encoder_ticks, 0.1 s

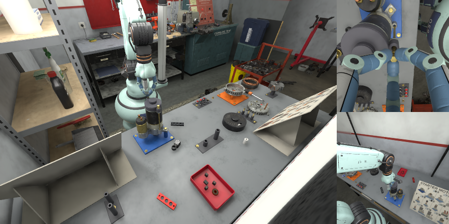R joints 13 -21 133 0 62 -160, 243 -57 272, 2 -2 -100, -84 54 -2, 5, tips 0 -9 146, 10 6 146, -9 6 146. Torso joints 308. Base. Camera 802 -302 658, -64 41 -65, 55 84 -1
2195,1806,3563,2052,2751,225,5,0,-9,146,10,6,146,-9,6,146,308,0,0,2048

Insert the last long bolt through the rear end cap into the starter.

2202,1808,3581,2058,2725,215,0,1,1,141,-3,-1,138,4,-1,138,308,0,0,2048
